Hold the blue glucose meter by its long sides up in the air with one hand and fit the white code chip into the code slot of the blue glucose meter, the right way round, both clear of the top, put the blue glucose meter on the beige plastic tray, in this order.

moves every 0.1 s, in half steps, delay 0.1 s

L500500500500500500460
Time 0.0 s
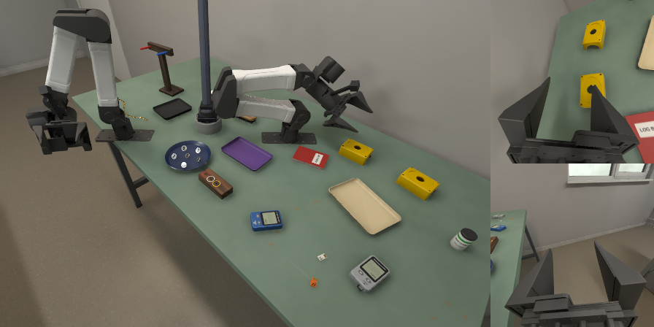C543 R380614383538516409413472459075 L595616415577554467437559450075

R505500497499494507500 L507498501504504501460
R512500492501484518500 L517494501513512503460
R518502487501476531500 L532488502523522503481
R526506487502470540500 L543478504533530501500
R533512488501468544500 L553476507539538496500
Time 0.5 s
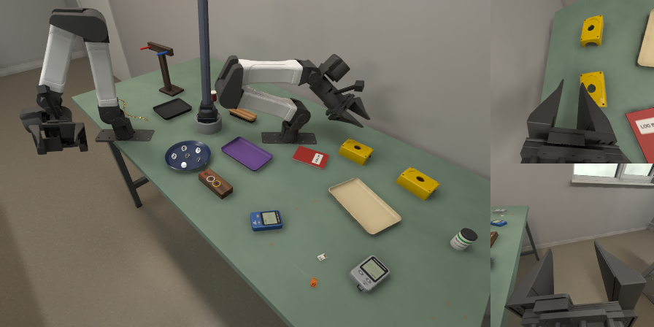C543 R381613381543518411419465453075 L597616415572560466431557455030

R536514487499468546500 L558474511546542491500
R536516487498466547500 L561480510548544487500
R533516488497466549500 L559480509549546483500
R530518488497464549500 L556484507548546482500
R529520490498464547500 L549488503545548482500
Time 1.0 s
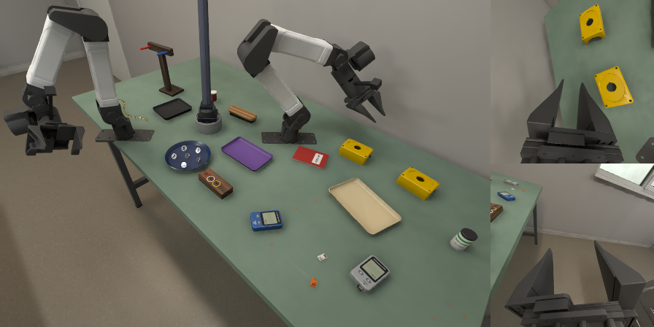C543 R387613378555528421442445440075 L608612416565567464425564486030

R527522491499464546500 L539492496541550481500
R526524493499462546500 L527496488537554483500
R526526493497462546500 L513500480532556485500
R525526492495462545500 L500504472527560488500
R525528492492462545500 L484508462523562493500
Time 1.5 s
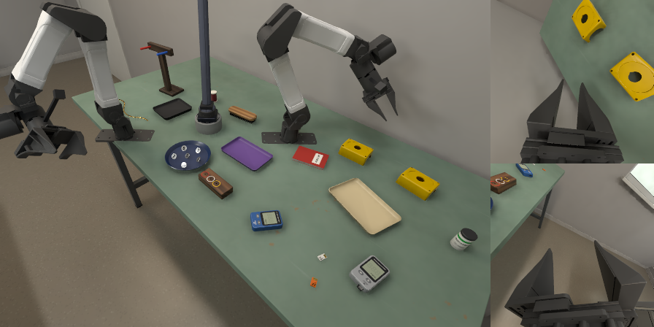C543 R392615375563541434473431432075 L615610415560570461432570521030

R523528490492462545500 L468514454520562498500
R522530489488462544500 L457516448517562501500
R520530488485462544500 L450518444516562502500
R520530488482462542500 L446520446515562504500
R517528485479462542500 L444520448515562504500
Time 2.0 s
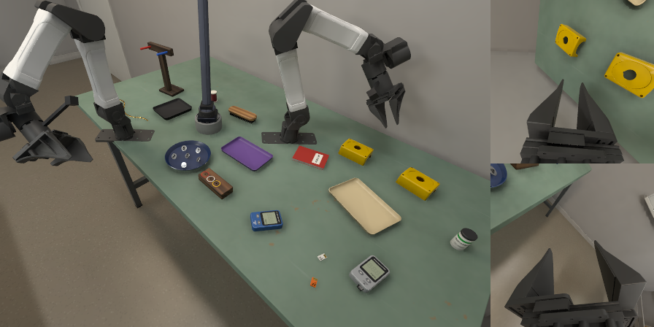C543 R398618373566552446506424435075 L611612406545574450446567551030

R517528482476460540500 L443518449515562504500
R518526481474460538500 L445518451516562502500
R521526481473458537500 L446518449517560501500
R522526479471458536500 L449518449516560500500
R522524479471456533500 L452520451517558498500
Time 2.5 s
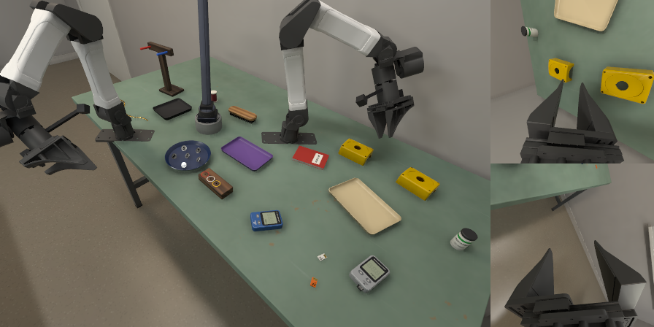C543 R403622370567559455536421450075 L603615395525579444469561572030

R522522476471456533500 L457522455518558497500
R522520476471454533500 L458522459518558494500
R522518476471454533500 L459522462516558492500
R523518477472454532500 L457520463516558492500
R523518480472456532500 L456520465516558490500
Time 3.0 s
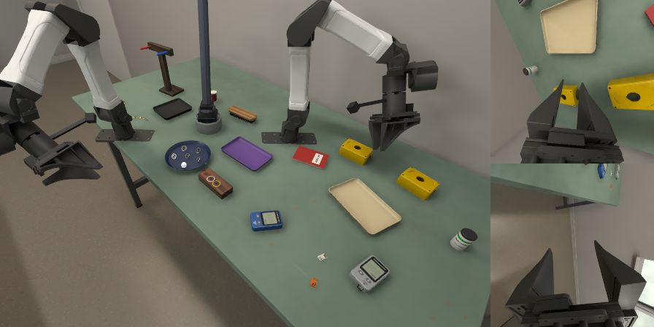C543 R409624366568564464559423476075 L595618385506583445498555583030

R522516482472456532500 L456518465516556490500
R522514482472456532500 L458518466514556488500
R522512482472456532500 L461516466513556487500
R522512482472456532500 L463516463513558487500
R521514483472456529500 L464516461511558486500
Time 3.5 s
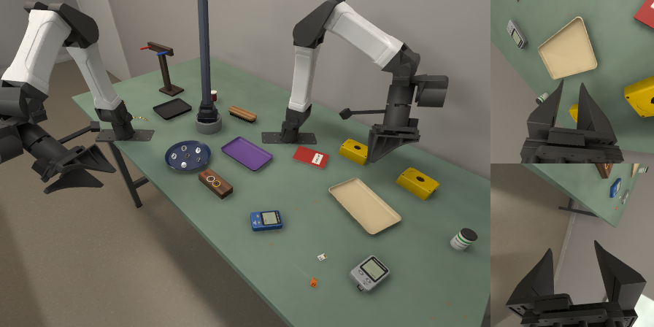C543 R415625362566569471573432507075 L587621377493587451530549582030

R521514483470456528500 L464516458510558485500
R522514482470456525500 L466516460508558483500
R523512480468454523500 L467516461508558483500
R526510477467454522500 L470516461507556482500
R527510476465454521500 L472516462507556482500
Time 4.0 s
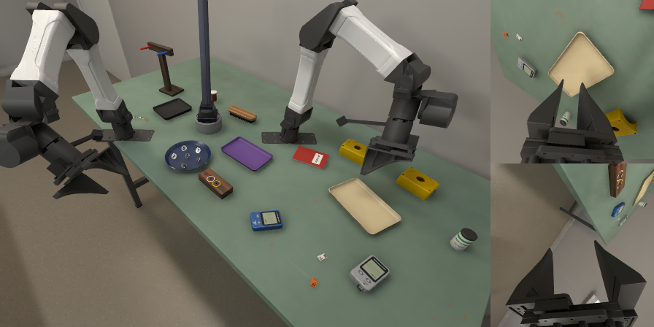C543 R421626359564573476576446537075 L580623367484590459561542567030

R529510477465452518500 L472516462504558483500
R529510477465452518500 L473516460504558483500
R531510474463452517500 L472516462502558481500
R534510473463452517500 L472516462501558483500
R537510473462452518500 L470514463499558482500
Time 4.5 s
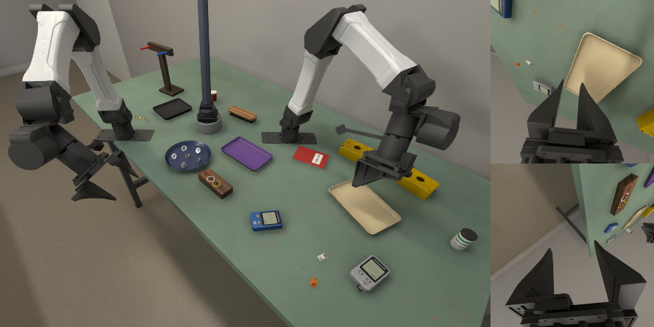C543 R428628356563575481565462566075 L573626358480592466584534542030

R541508471464452520500 L469516462498558483500
R544510471464452520500 L468514459497560482500
R542512470462454518500 L468514459495560483500
R541512471462454518500 L472512458494560485500
R542508470461454517500 L474512459494560485500
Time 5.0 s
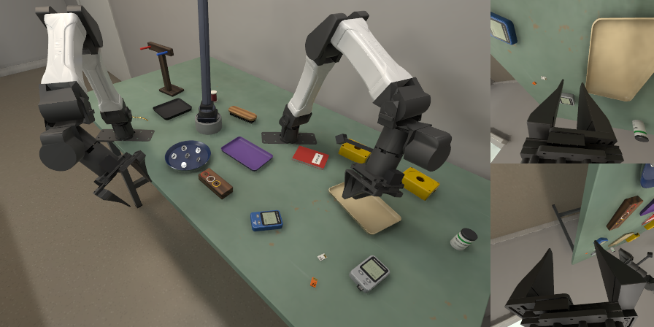C543 R437629353561577484546481587075 L566628350477593471596527510030

R535504472466462514500 L475512457493560487500
R522502476474474510500 L474512459491560485500
L471514459490560487500
R501502486489492504500 L470516458490560487500
L471516456489560488500
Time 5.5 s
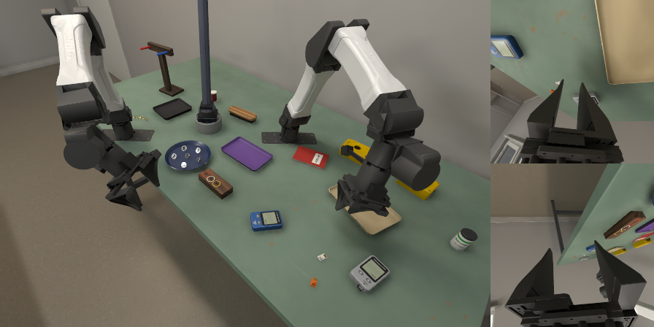C543 R443630350560579484529497596075 L560630341474593474595519475030

L469516455487562490500
R499500492 L471516456487562490500
L470518458486562492500
L470520458487562494500
L468522457485562496500
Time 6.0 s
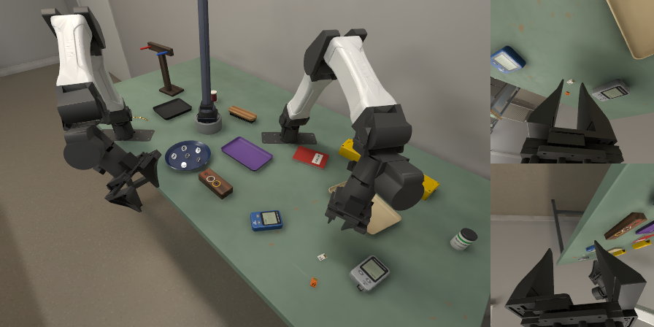C543 R442630350560579484528498596075 L554633332472593477581511443030

L473518463488552498500
L482512475491538498500
hold
hold
L496504499499510502500
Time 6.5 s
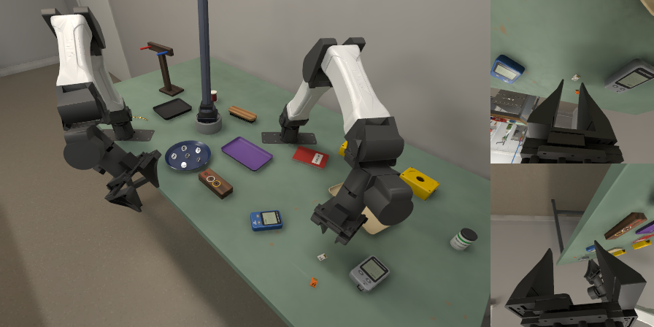C543 R442630350560579484528498596075 L550635327468592478565505424030

L489508488496520502500
L479514475493534502500
L472516465490544503500
L470516463490550503500
L476512476493540502500
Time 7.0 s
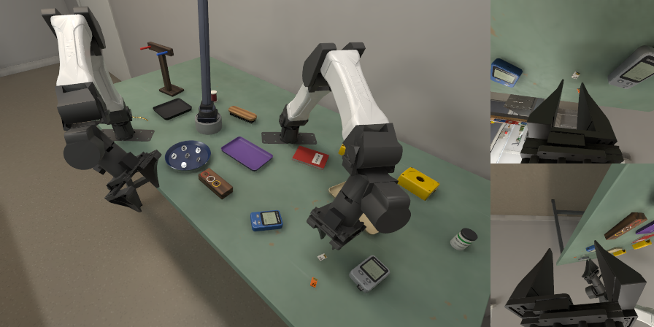C543 R443630350560579484528498596075 L548637323465592480554502416030

L483508489496528502500
L490504500
hold
hold
hold
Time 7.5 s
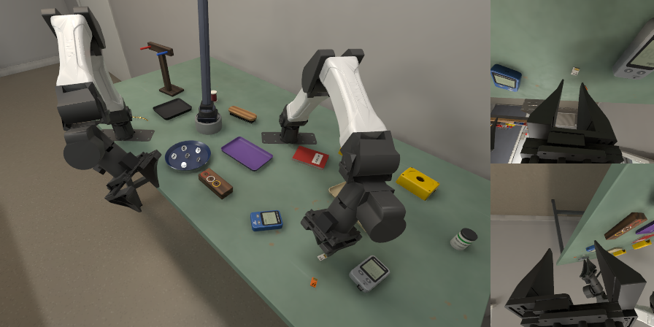C543 R442630350560579484528498596075 L545638320463591482542500409030

hold
L491510495498510503497
L486518489496516505497
L485526483495518503500
L487528477492516504500
L489524478
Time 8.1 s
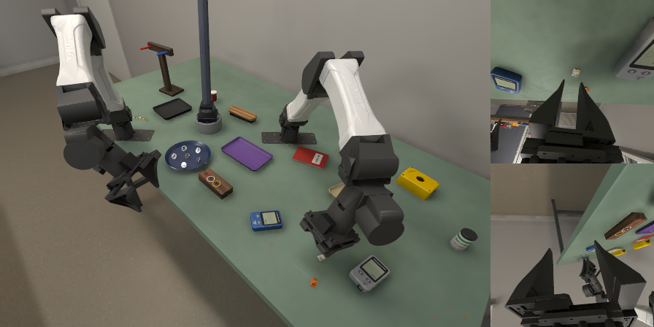C543 R443630350560579484528498596075 L544640320461591484538500408027

L492520481
L493516487496504502500
L495514491
L496512492
L497512495
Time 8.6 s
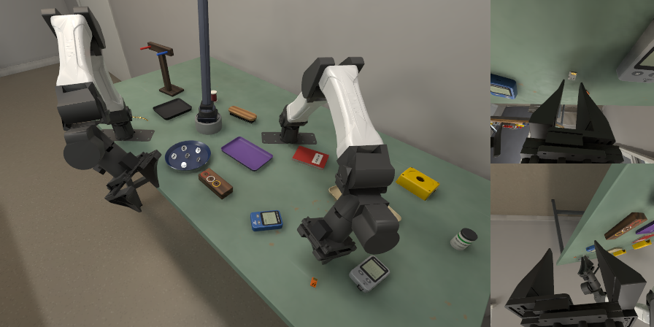C543 R443630350560579484528498596075 L543644318460590484535498406027

L497512495
L498512496
hold
hold
hold
hold
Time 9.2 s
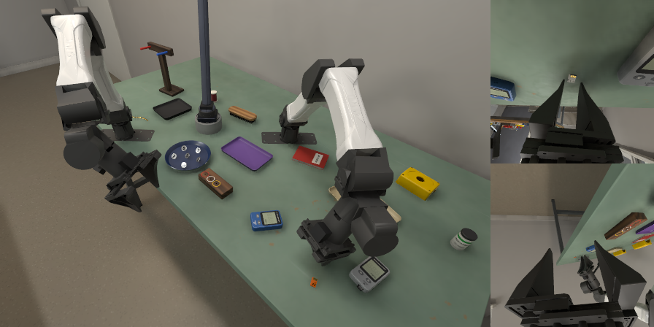C543 R443630350560579484528498596075 L543645318460590484535498406027

hold
L497506498499502502473
hold
L499506492
hold
L500498490
L500484490
L500462490
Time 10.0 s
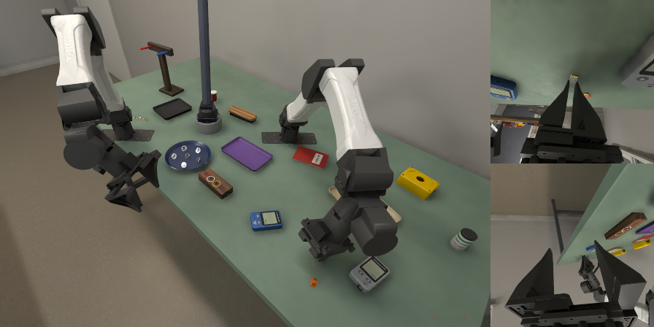C543 R443630350560579484528498596075 L543645319459590485535500406011

L498442496
L496442505
L496456512
hold
hold
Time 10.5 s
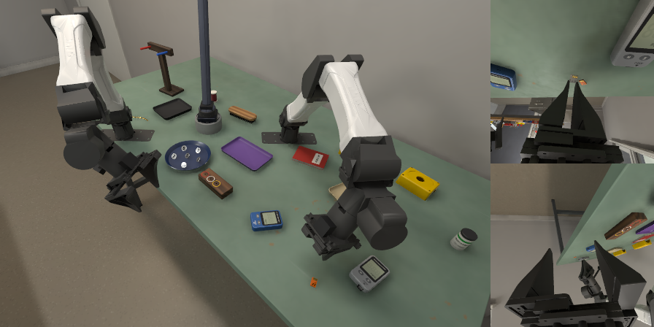C543 R443630350560579484528498596075 L543637316459589481535496406011

hold
L463484521500514500500
L427476534500524500500
L392472549499538502500
L375474554499544502500
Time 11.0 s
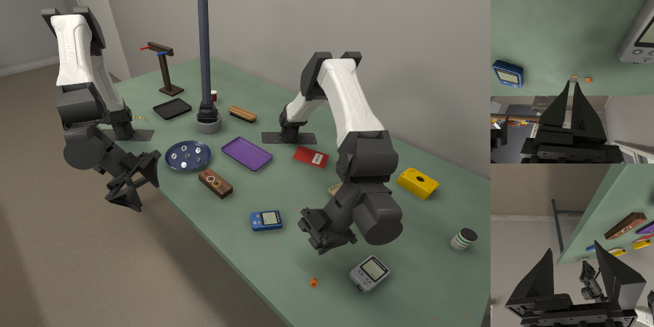C543 R442630350560579484528498596075 L539635319458590485531498405011

L369482559500546503500
L363490559500548503500
L362494564500548503500
L364496568500548503500
L367502568499548504500
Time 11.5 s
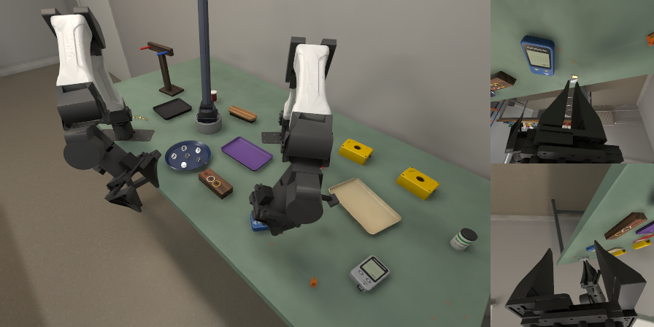C543 R443630350560579484528498596075 L514632330456590497503498400011

L366508565499548504500
L372520561499546504500
L382530554499542504500
L411544541499532504500
L439554525
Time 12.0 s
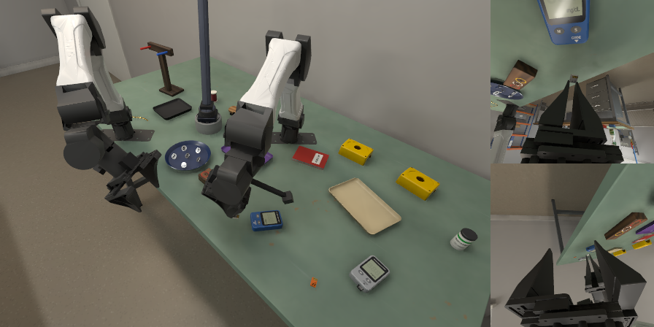C543 R443630350560579484528498596075 L489634343456589512473499404011

L465548508498512503500
L481540495
L489530491
L495526491
L496522492
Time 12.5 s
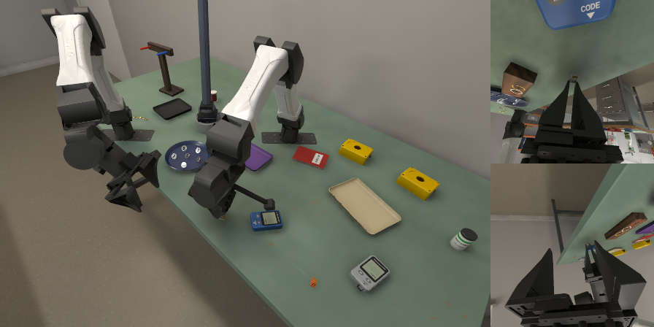C543 R443630350560579484528498596075 L482642347457589516465500406011

L498520493
L497516495
hold
hold
L498510496498500503517
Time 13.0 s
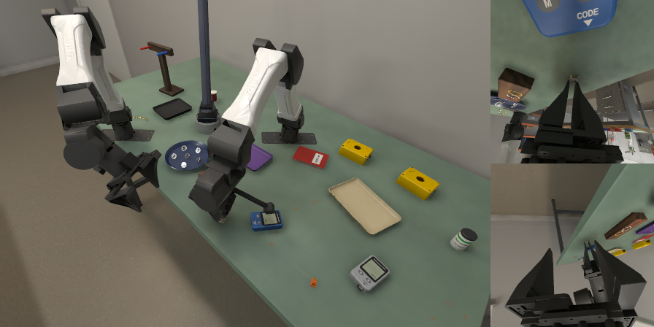C543 R443630350560579484528498596075 L482645347457589516465500406011

hold
hold
hold
R516504492496500502460 L503496505
R552510490496500502460 L506472505
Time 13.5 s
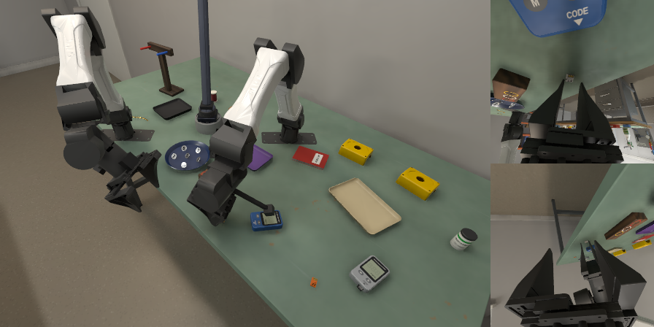C543 R443630350560579484528498596073 L481645346454588514465497406028

R588514489497500500468 L522444505504496498500
R621510486 L547420505505488504500
R635506485 L581418508507478508540
R642504485 L611438509510468513540
R635514488 L624466512512464517540
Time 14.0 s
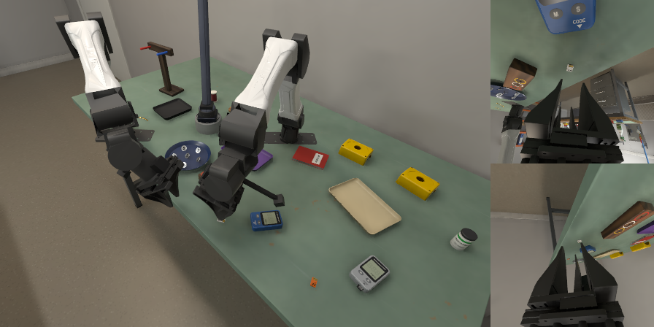C543 R461632350560579486523499597030 L489634344452587510472495404045

R621528489 L626486509509462520500
R598538489 L617500504505464522500
R576538489 L604510498500468523500
R551530487 L583518492497474520500
L558520488493482518500
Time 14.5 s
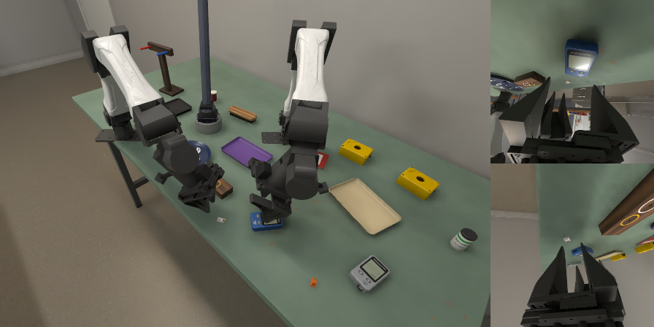C543 R482637349560579486525499597030 L514633346442582502498501400074

R514506488497506500500 L534514486493490515500
hold
R505500491
L496498492
hold
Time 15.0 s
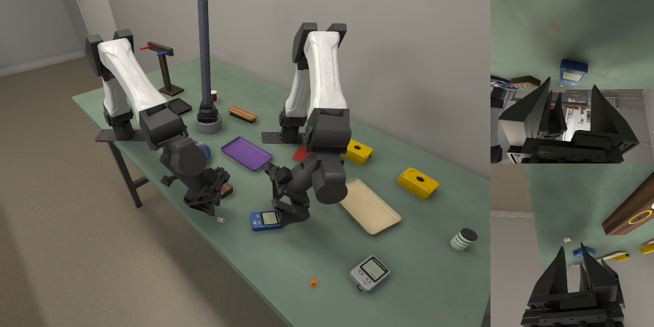C543 R484638348559579484526500596030 L521636345438578496505500400074

hold
R501502496
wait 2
R512500482490496500497 L493512492495498503500
R522500472481490498500 L490526490493496505500
R524508470480488499500 L491540493495494506500
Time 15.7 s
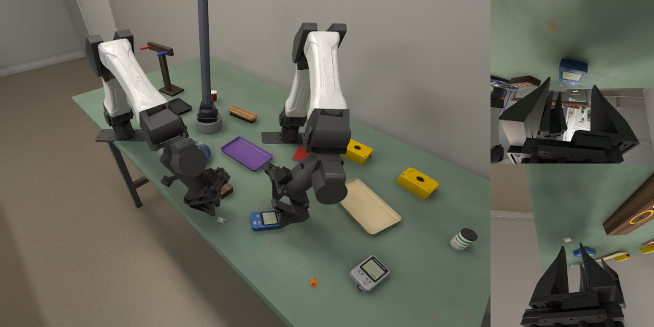C543 R485639348559579484526500596027 L520636345437578496505499400074

R519518477483488499500 L493544492
R511522483 L493540492496496505500
R506520489 L493532492498498503500
R503516493
hold
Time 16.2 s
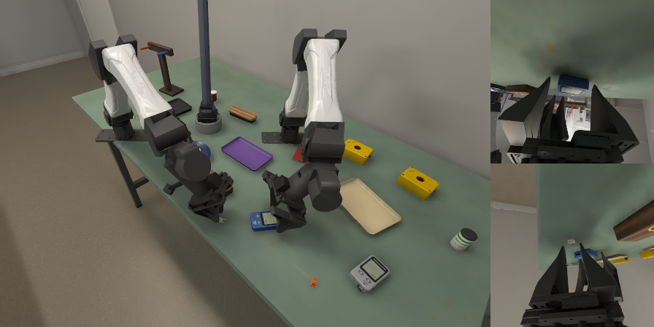C543 R487641346560578482521506598027 L520644345436577495507499400074

L497504495500498503500
hold
hold
L497502498500500503460
L497502498500500503460
L496502499502500501460
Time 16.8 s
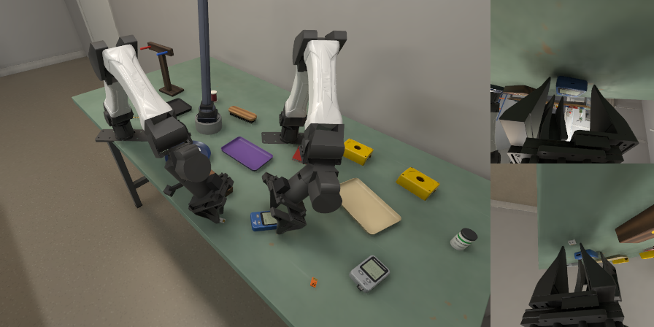C543 R487642345561577481521507598027 L520644344436577494507499400063

L497502500502500501490
L497500500502500501490
L499486502502500501490
L498468503
L498446503
L496432505
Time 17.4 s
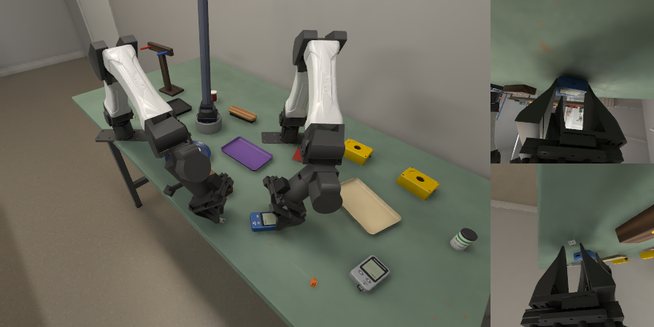C543 R487642345561577481521507598027 L520643344436576494507498400049

L497444507
L497466513
hold
hold
L486480537502502507500
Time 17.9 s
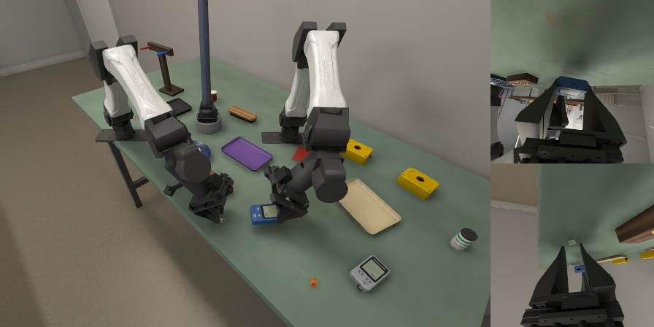C543 R487642345561577481521507598027 L519635344436576494507498400049

L472466564500504513500
L457462602499508520500
L447466621498510524500
L443474629498512529500
L440474626498512532500
